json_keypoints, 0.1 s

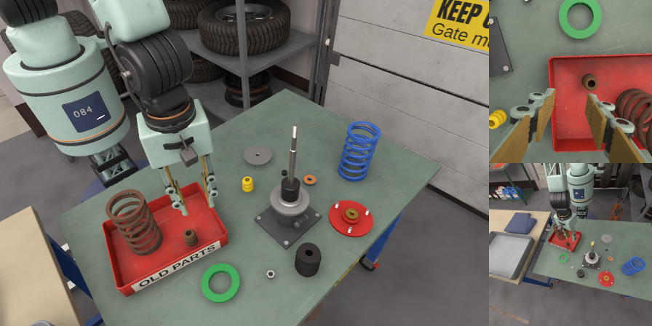R 733 51 131, 1 0 -100, -37 -93 0, 50. Camera 1141 -110 665, -56 43 -71, 66 75 -6
{"arm": {"points": [732.1, 51.2, 250.8, 746.0, 83.2, 130.8, 720.2, 18.5, 130.8]}}

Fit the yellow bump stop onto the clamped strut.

{"arm": {"points": [725.5, 103.6, 250.8, 738.3, 135.8, 130.7, 712.7, 71.0, 130.8]}}
